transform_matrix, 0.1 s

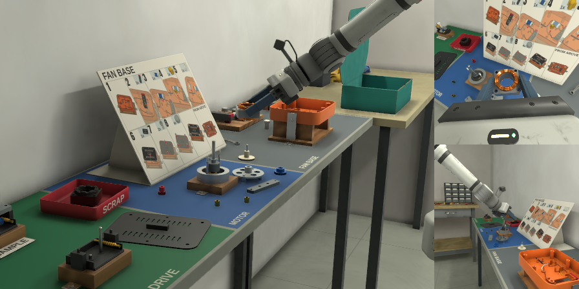R 587 291 160, 57 57 -59, 71 -70 1, 54. Camera -414 1533 498, 64 -72 -26, -74 -67 2
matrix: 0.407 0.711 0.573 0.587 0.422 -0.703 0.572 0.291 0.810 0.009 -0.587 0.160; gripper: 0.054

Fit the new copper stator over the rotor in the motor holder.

matrix: 0.357 0.786 0.504 0.577 0.466 -0.618 0.634 0.347 0.810 0.009 -0.587 0.164; gripper: 0.044
